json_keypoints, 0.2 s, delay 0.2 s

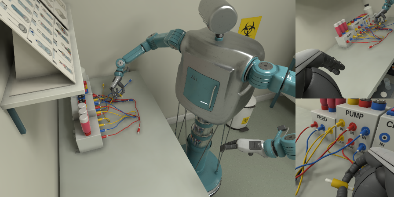R 325 -467 76, -2 59 -81, 99 -10 -9, 2, tips 18 35 106, 19 57 108, 7 45 63. L 292 327 250, -18 -34 -92, -64 75 -15, 96, tips 15 12 123, 21 -106 124, 4 -106 125. Base. Camera 923 486 978, -51 -58 -64, -75 66 0
{"right": {"points": [327.0, -537.6, 173.5, 314.3, -466.1, 77.4, 335.7, -468.1, 75.5], "thumb": [17.7, 34.5, 106.3], "index": [18.9, 57.2, 108.3], "middle": [6.6, 45.0, 62.7]}, "left": {"points": [313.1, 367.7, 361.2, 254.5, 371.1, 241.5, 328.6, 283.6, 259.0], "thumb": [15.2, 12.0, 123.1], "index": [21.2, -105.7, 124.2], "middle": [4.1, -106.2, 125.3]}, "base": [0.0, 0.0, 0.000]}

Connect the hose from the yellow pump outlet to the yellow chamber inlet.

{"right": {"points": [319.4, -554.0, 185.3, 332.7, -482.7, 89.1, 350.6, -492.1, 86.8], "thumb": [19.9, 53.5, 95.3], "index": [22.4, 39.0, 96.2], "middle": [6.6, 45.0, 62.8]}, "left": {"points": [313.3, 367.6, 361.0, 254.7, 371.1, 241.3, 328.8, 283.5, 258.7]}}
